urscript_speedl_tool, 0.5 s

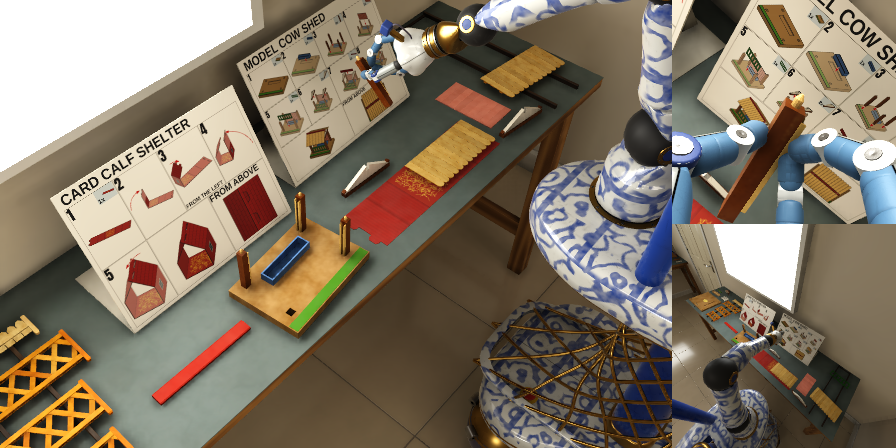R 72 930 1241, -72 62 32, 42 2 91, 11, tips 0 -20 146, 6 9 141, -5 9 142. Base. Camera 1207, 0 75 66, 100 0 0

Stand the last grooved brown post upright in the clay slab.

speedl(in_tool([0.000, 0.000, 0.000, 0.00, 0.00, 0.00]), a=5)
rq_move(255)
set_thumb([0.000, 0.000, 0.000])
set_index([0.000, 0.000, 0.000])
set_middle([0.000, 0.000, 0.000])
set_base([-0.062, 0.104, 0.000])
